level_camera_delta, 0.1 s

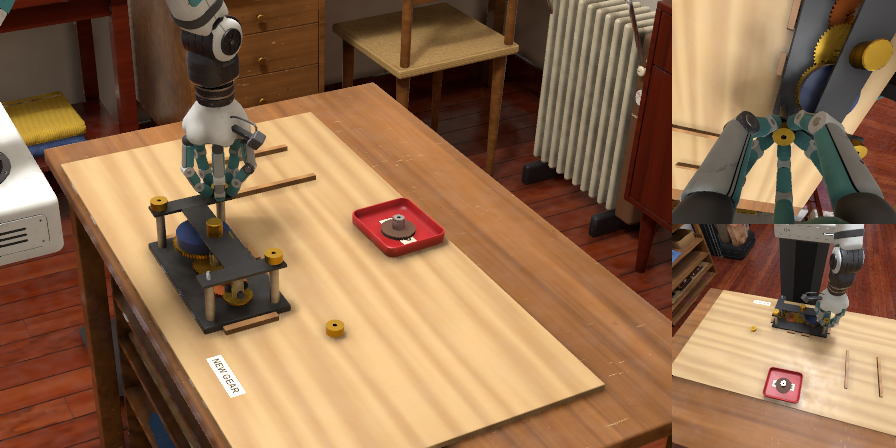R -172 880 1526, 0 100 0, -98 0 20, 23, tips 0 -19 148, 19 -6 147, 12 16 147, -12 16 148, -19 -6 148. Base. Camera 1748, 1 53 85, 100 -1 0

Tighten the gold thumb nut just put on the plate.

R500500500500514500484t500506496i490503495m495494496r505493495l508503495 B500500500
